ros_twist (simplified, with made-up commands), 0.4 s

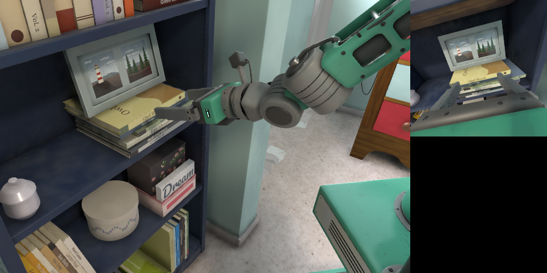R 377 456 797, 66 67 -34, 71 -71 -1, 100. Camera -271 509 1152, 81 -15 -56, -16 -99 3

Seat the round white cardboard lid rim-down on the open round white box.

twist: {linear: {x: -0.028, y: -0.028, z: 0.006}, angular: {x: 0.00, y: 0.00, z: 0.00}}
gripper: {position: 0.100}
